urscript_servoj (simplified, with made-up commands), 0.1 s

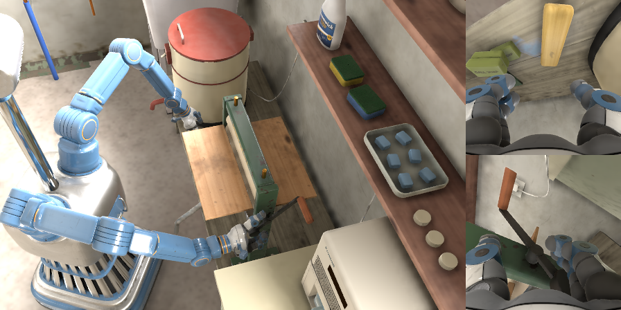R joints 2 69 7 76 138 49 -24, 741 10 832, 84 55 3, 25 -33 -91, 66, tips 0 -72 116, 6 12 112, -16 22 118. L joints 79 50 20 99 -62 -2 -91, 335 577 579, 46 10 -88, -21 98 0, 73, tips 0 49 116, 15 -47 118, -16 -47 117. Torso joints 24. Camera 784 -669 2163, -13 58 -80, 97 26 3
right: servoj([0.0432, 1.2125, 0.1201, 1.3238, 2.4092, 0.8582, -0.4122])
right: rq_move(108)
right: set_thumb([0.000, -0.072, 0.116])
right: set_index([0.006, 0.012, 0.112])
right: set_middle([-0.016, 0.022, 0.118])
left: servoj([1.3758, 0.8776, 0.3541, 1.7298, -1.0819, -0.0358, -1.5860])
left: rq_move(92)
left: set_thumb([0.000, 0.049, 0.116])
left: set_index([0.015, -0.047, 0.118])
left: set_middle([-0.016, -0.047, 0.117])
set_torso([0.024])

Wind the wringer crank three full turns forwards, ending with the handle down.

right: servoj([0.1007, 1.2707, 0.1057, 1.3784, 2.3737, 0.9976, -0.4607])
right: set_index([0.007, 0.012, 0.111])
right: set_middle([-0.016, 0.021, 0.117])
left: servoj([1.3752, 0.8771, 0.3533, 1.7301, -1.0816, -0.0364, -1.5859])
left: rq_move(91)
left: set_thumb([0.000, 0.050, 0.116])
left: set_index([0.015, -0.048, 0.117])
